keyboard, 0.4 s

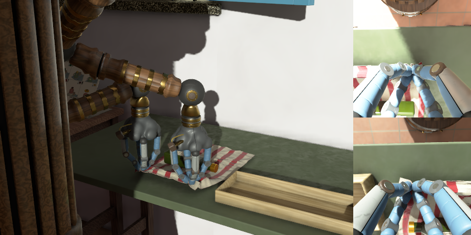R 42 627 1314, 0 100 0, -21 0 98, 5, tips 0 -12 179, 12 0 178, 0 12 180, -13 0 179. L -122 626 1412, 0 100 0, -98 0 -21, 3, tips 0 11 178, 10 -2 176, 0 -11 177, -13 -1 179. Base. Camera 675, 0 31 95, 100 1 0

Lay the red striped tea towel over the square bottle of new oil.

R> r1 x5 L> r1 w1 x3
